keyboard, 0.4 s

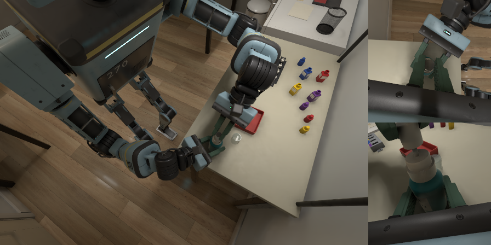R 88 602 216, 83 34 45, 48 0 -88, 45. L 82 503 212, -38 82 -42, -75 -1 66, 16. Base. Camera 1442, -5 89 45, 100 6 0

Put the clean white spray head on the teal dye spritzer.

R> x11 L> f3 w1 x8
